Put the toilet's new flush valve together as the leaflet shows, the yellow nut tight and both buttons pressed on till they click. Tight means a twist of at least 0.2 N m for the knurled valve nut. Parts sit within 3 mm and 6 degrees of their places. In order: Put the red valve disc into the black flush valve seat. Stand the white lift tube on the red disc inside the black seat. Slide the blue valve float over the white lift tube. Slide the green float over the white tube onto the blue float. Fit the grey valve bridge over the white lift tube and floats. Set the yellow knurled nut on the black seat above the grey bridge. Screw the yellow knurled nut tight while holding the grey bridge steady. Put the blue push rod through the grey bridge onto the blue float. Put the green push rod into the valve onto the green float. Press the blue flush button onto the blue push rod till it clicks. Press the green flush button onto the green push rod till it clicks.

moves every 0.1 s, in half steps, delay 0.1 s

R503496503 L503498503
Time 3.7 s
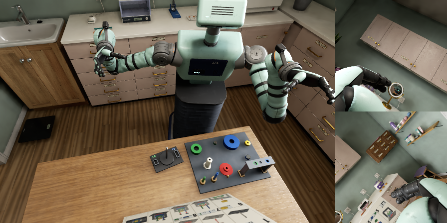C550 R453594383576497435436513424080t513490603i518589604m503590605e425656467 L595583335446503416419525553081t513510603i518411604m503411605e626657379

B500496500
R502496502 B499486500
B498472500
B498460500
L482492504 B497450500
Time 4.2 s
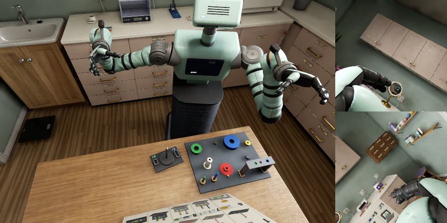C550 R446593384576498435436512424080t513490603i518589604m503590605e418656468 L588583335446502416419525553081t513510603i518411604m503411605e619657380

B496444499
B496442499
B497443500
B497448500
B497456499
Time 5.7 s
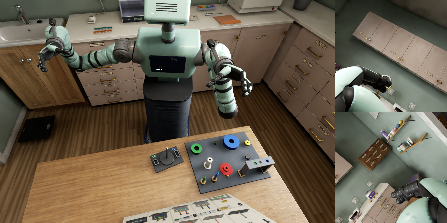C550 R401594390576497435436513424080t513490603i518589604m503590605e373656474 L542583341445503416419526553081t513510603i518411604m503411605e574657386

hold
hold
hold
Li499500500m500508500
Li497500500m500529494
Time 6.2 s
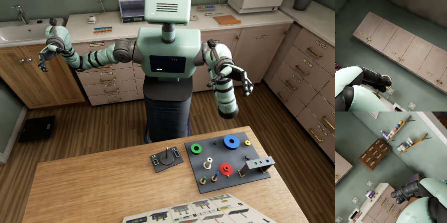C550 R401594390576497435436513424080t513490603i518589604m503590605e373656474 L543583341445503416419526553081t513510603i518411604m503412605e574657386

Li496500500m501547476
Li496500500m502542464
Lm502524467
hold
Lm500502493
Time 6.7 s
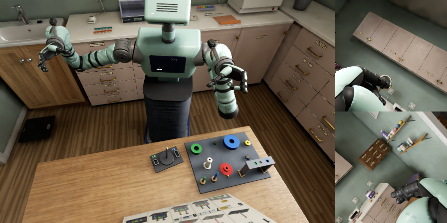C550 R401594390576497435436513424080t513490603i518589604m503590605e373656474 L543583341445503416419526553060t513510603i513412604m505463569e574657386

Lm500500495
hold
Ri499500500m500492500
Ri497500500m500471494
Ri496500500m501453476
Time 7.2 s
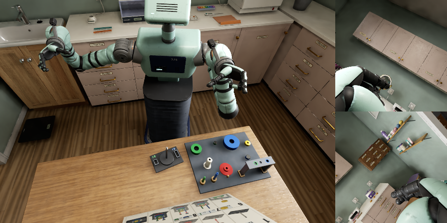C550 R401594390576497435436513424080t513490603i517589604m503579605e373656474 L543583341445503416419526553060t513511603i513412604m505463563e574657386

Ri496500500m502458464
Rm502476467
hold
Rm500498493
Rm500500495
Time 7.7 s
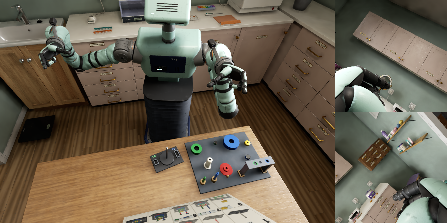C550 R401594390576497435436513424060t513489603i513588604m505537566e373656474 L543583341445503416419526553060t513511603i513412604m505463563e574657386

L505504503502500500500t500496501i500504501
L515522501508500498500t500491501i500510501
L525544501515500495500t500489501i500512501
L535566500523502493500t500487500i500509499e519540522
L541580499527502492500t500493501i500502500e525546529
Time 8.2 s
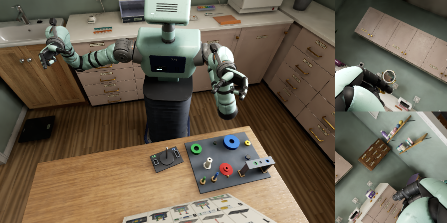C550 R401594390576497435436513424060t513489603i513588604m505537563e373656474 L546591340445511417420523556045t513501605i513424606m505463563e574661387

L543584499528502489500t500487500i500510500m500500499e522546532
L543584499528502489500t500497500i500503500m500501500e520544534
L541584499528500489500t500493500i500507500m500500499e523542536
L540584497528500489500t500502500i500498500m500500501e523538536
L542586497528502489500t500501500e525536537
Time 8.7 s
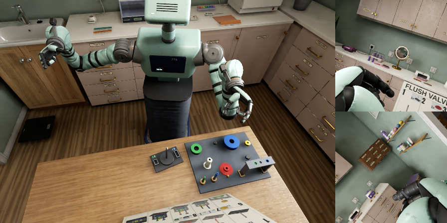C550 R401594390576497435436513424060t513489603i513588604m505537563e373656474 L557616340447538424423515562030t513490605i513432606m505464562e581673397

L542586497531502491500e525532537
L542584497531500491500
L540582497528500489500
L538580497526502490500
L534572498523502493500
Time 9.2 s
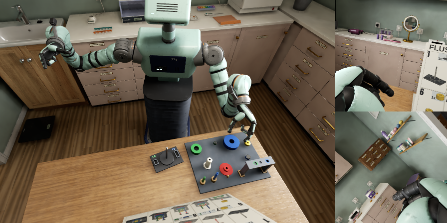C550 R401594390576497435436513424060t513489603i513588604m505537563e373656474 L570644338451564441425504566033t513492605i513429606m505463563e589683410

L525550501517500494500
L516528500511500495500
L508510500
L502500502
hold
